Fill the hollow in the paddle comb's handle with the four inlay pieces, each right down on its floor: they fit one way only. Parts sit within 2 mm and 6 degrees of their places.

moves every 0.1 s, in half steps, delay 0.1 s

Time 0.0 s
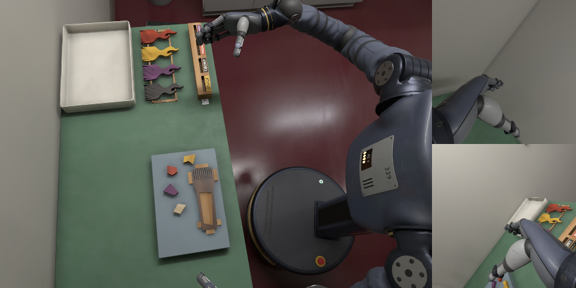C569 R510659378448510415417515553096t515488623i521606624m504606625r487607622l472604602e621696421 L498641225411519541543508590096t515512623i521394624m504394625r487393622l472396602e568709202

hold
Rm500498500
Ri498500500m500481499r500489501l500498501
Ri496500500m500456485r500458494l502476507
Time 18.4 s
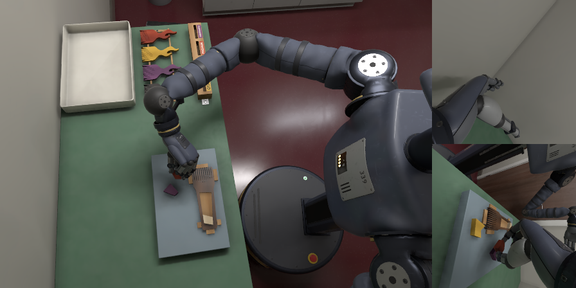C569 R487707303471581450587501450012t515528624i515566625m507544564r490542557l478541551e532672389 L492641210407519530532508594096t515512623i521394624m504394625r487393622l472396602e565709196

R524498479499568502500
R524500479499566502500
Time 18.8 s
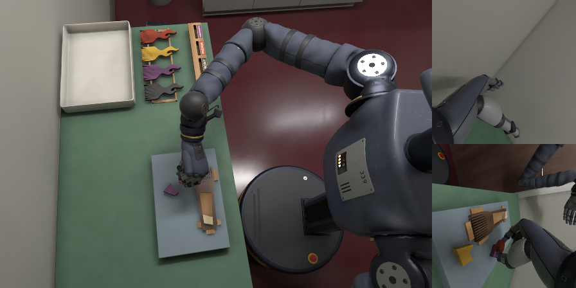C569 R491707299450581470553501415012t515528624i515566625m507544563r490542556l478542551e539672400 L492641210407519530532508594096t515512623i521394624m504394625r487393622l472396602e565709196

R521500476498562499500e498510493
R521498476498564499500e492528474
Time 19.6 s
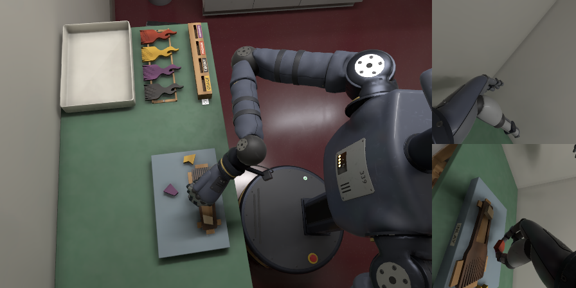C569 R499707291446581523461499408012t515528624i515566625m507544563r490542556l478542551e533683383 L492641210406519530532508594096t515512623i521394624m504394625r487393622l472396602e565709196

R517502476502568501500
R515502480502560501500
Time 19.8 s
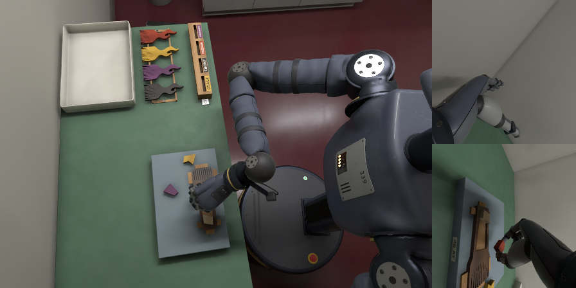C569 R501706289453581535440499420012t515528624i515566625m507544563r490542556l478542551e531686372 L492641210406519530532508594096t515512623i521394624m504394625r487393622l472396602e565709196

R512502485503546499500e491502421
R508502488503536499500e494496439
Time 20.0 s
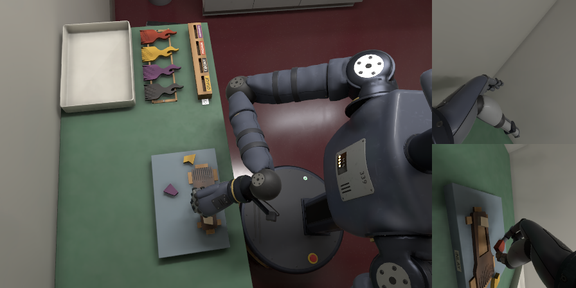C569 R503707287461581544425499434012t515528624i515566625m507544563r490542556l478542551e530688361 L492641210406519530532508595096t515512623i521394624m504394625r487393622l472396602e565709196

R506502487503534499500e469440454
R510506484501540498500e445360450
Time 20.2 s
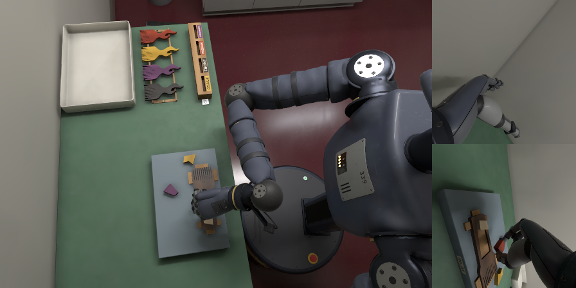C569 R504707286467581548417500444012t515528624i515566625m507544563r490542556l478542551e529688354 L492641210406519530532508594096t515512623i521394624m504394625r487393622l472396602e565709196

R510504484502552501500e449322432
R509504486502556501500e477362425
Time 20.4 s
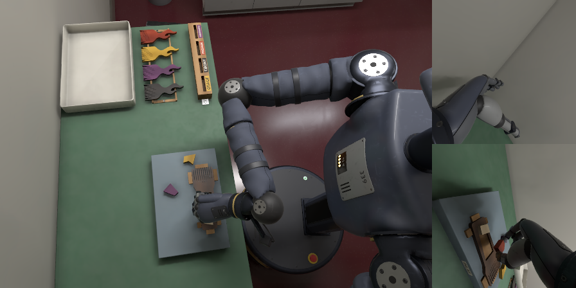C569 R505708285475581554409500458012t515528624i515566625m507544563r490542556l478542551e523675349 L492641210406519530532508595096t515512623i521394624m504394625r487393622l472396602e565709196

R508506488500548500500e498416432
R507508492498532499500e504458457
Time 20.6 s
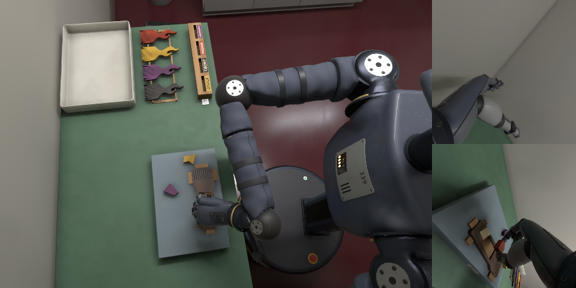C569 R506708283486580558403500477012t515528624i515566625m507544563r490542556l478542551e521659341 L492641210406519530532508595096t515512623i521394624m504394625r487393622l472396602e565709196

R503504497498516499500e503482480 Le500500500
hold
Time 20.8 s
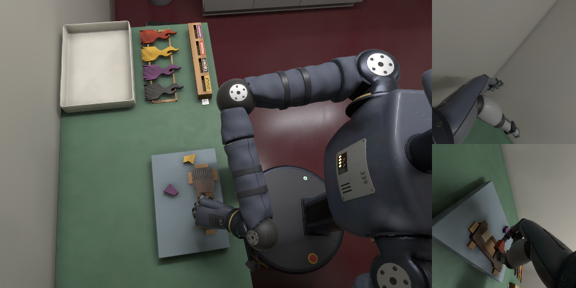C569 R507709282492580559401500487012t515528624i515566625m507544563r490542556l478542551e521654336 L492641210407519530532508594096t515512623i521394624m504394625r487393622l472396602e566709196

hold
hold
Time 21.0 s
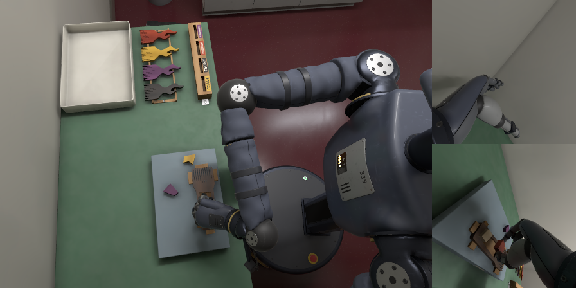C569 R507709283493581559401500488012t515528624i515566625m507544563r490542556l478542551e521653335 L492641210406519530532508594096t515512623i521394624m504394625r487393622l472396602e565709196

hold
R504508493498498506500
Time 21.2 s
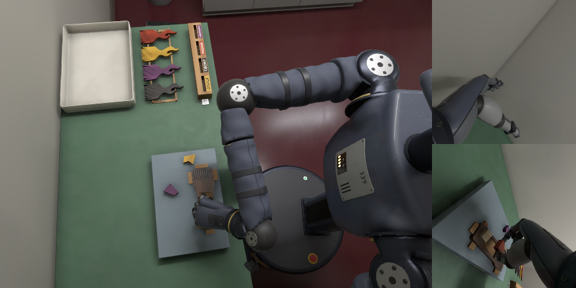C569 R507709282493581559401500488012t515528624i515566625m507544563r490542556l478542551e521653335 L492641210407519530532508594096t515512623i521394624m504394625r487393622l472396602e565709196

R506516487496498511500
R507518486497498509500
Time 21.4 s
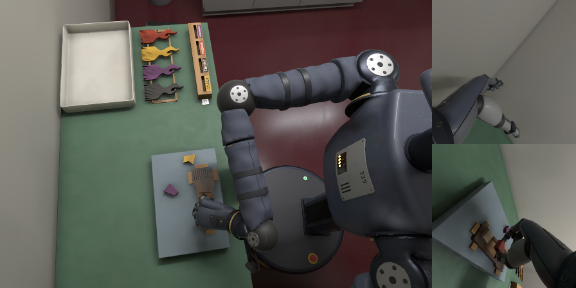C569 R508710282490581558401497487012t515528624i515566625m507544563r490542556l478542551e521653334 L492641210407519530532508594096t515512623i521394624m504394625r487393622l472396602e565709196

R503516491
R502514494
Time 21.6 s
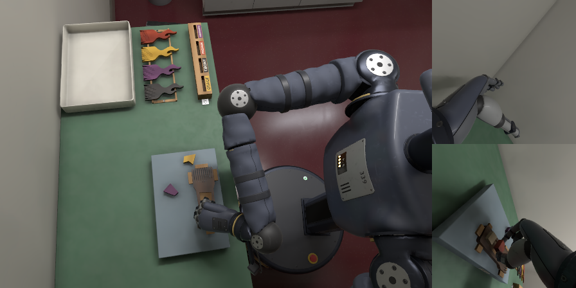C569 R508712280487581557401494487012t515528624i515566625m507544563r490542556l478542551e522655333 L492641210407519530532508594096t515512623i521394624m504394625r487393622l472396602e565709196

R501508496
R502502494501500496500
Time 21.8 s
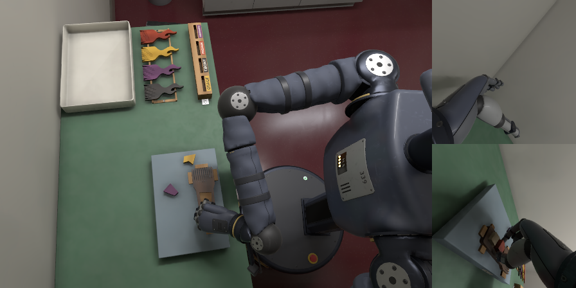C569 R508713279487581557401494487012t515528624i515566625m507544563r490542556l478542551e522656332 L492641210407519530532508594096t515512623i521394624m504394625r487393622l472396602e565709196

R503500492503500492500e502510494
R501502492501500492500e502510494
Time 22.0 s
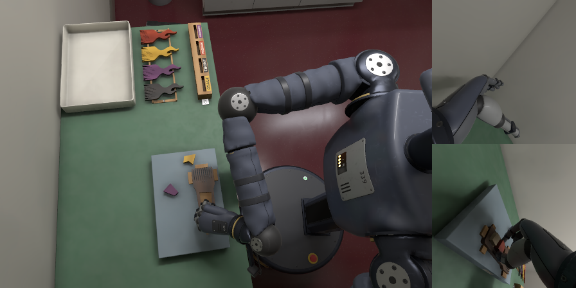C569 R508714279489581558401496487012t515528624i515566625m507544563r490542556l478542551e522656331 L492641210407519530532508594096t515512623i521394624m504394625r487393622l472396602e565709196

R499502491500500494500e502506494
R499502491e503506492
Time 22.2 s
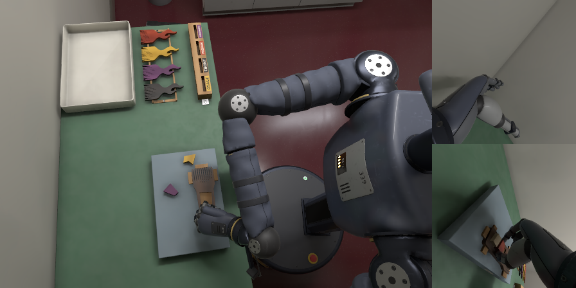C569 R508714278491581558401499487012t515528624i515566625m507544563r490542556l478542551e522657331 L492641210407519530532508594096t515512623i521394624m504394625r487393622l472396602e565709196

Re503514499
R501502498
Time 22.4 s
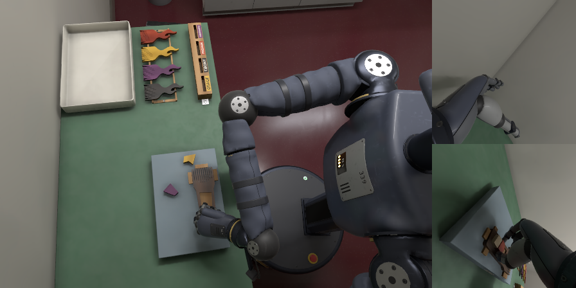C569 R508714277492581558401500487012t514528624i515566625m507544563r490542556l478542551e523658330 L492641210407519530532508594096t515512623i521394624m504394625r487393622l472396602e565709196

hold
hold
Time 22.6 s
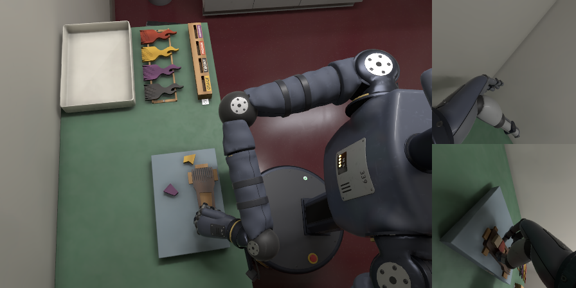C569 R508714277492581558401500487012t514528624i515566625m507544563r490542556l478542551e523659330 L492641210407519530532508594096t515512623i521394624m504394625r487393622l472396602e565709196

hold
Rt501508498i501491498
Rt501500500i500499500
Rt500498500i500501500
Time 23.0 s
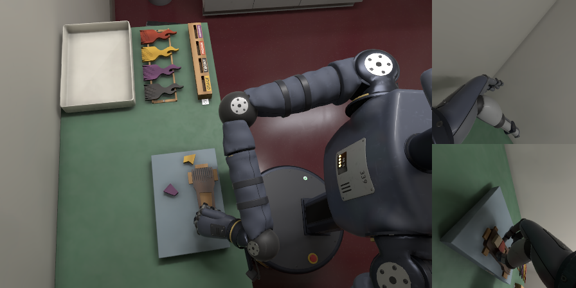C569 R508714277492581558401500487012t514528624i515567625m507544563r490542556l478542551e523659330 L492641210407519530532508594096t515512623i521394624m504394625r487393622l472396602e565709196

Rt500497500i500503500
Rt500497500i500504500
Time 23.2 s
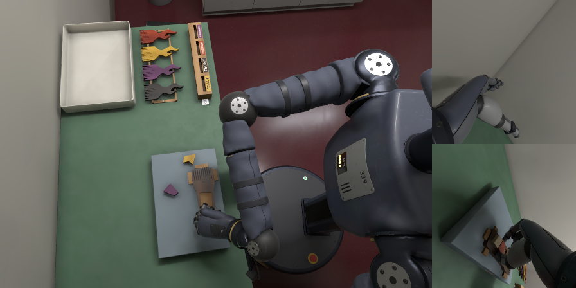C569 R508714277492581558401499487015t514526624i515568625m507544563r490542556l478542551e523659330 L492641210407519530532508594096t515512623i521394624m504394625r487393622l472396602e565709196

Rt500492500i500508500m500499503r500499502l500499501
R500496500t501489500i500510500m500500506r500497503l500499503
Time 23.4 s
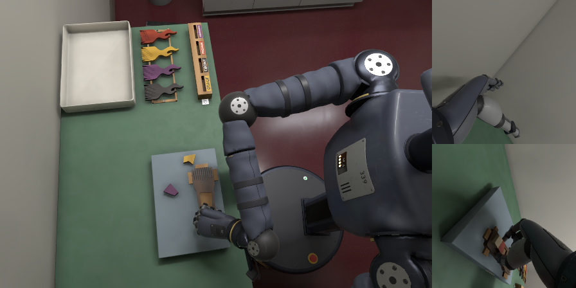C569 R508714277492581558401500487017t514525624i515570625m507544563r490542556l478542551e523659330 L492641210407519530532508594096t515512623i521394624m504394625r487393622l472396602e565709196

R499478502m499499508r500499506l500499503e497480503
R497460508494500498500m499500506r500499504l501499506e492464516
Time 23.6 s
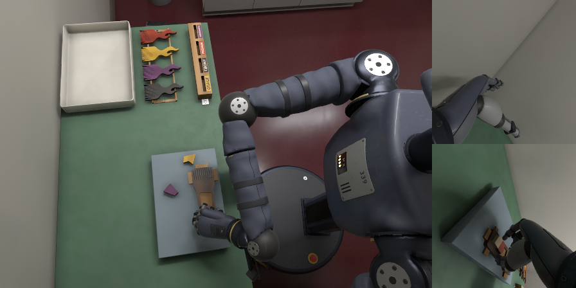C569 R508714277492581558401500487026t514519624i515576625m507544566r490541558l478541552e523659330 L492641210407519530532508594096t515512623i521394624m504394625r487393622l472396602e565709196

R490452528476504496500m500500505r500500503e484466560
R482454553457508496500m500500503r500500502l501499504e480466607
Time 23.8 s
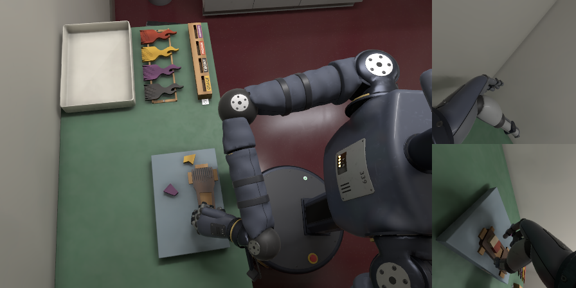C569 R508710277492582557401500487032t515514624i515579625m506543571r490540562l478540555e522655332 L492641210407519530532508594096t515512623i521394624m504394625r487393622l472396602e565709196

R478468571447512495500m500500502r500500502l500500502e486460641
R477480574442512495500r500500502l500500501e502468655
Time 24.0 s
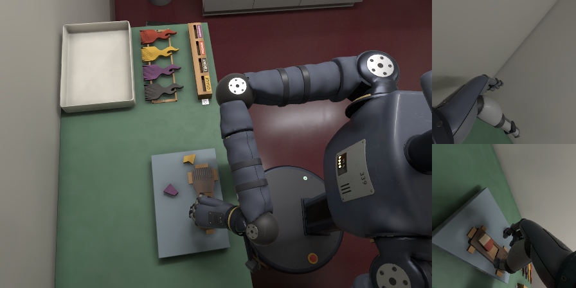C569 R507706282495590544401499489033t515514624i515580625m506543573r490540563l479540558e520652343 L492641210407519530532507594096t515512623i521394624m504394625r487393622l472396602e565709196

R480492571440512496500r500500502l500500501e515500660
R480498569442512497500e534536660
